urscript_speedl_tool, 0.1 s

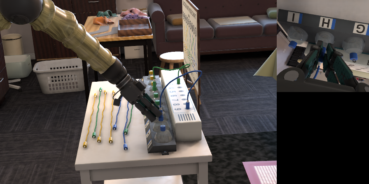R 21 627 1534, 64 76 -9, 14 0 99, 13. Base. Camera 1515, -2 33 94, 100 6 0

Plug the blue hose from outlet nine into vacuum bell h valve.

speedl(in_tool([0.000, 0.000, 0.000, 0.00, 0.00, 0.00]), a=5)
rq_move(241)
set_base([0.000, 0.000, 0.00])
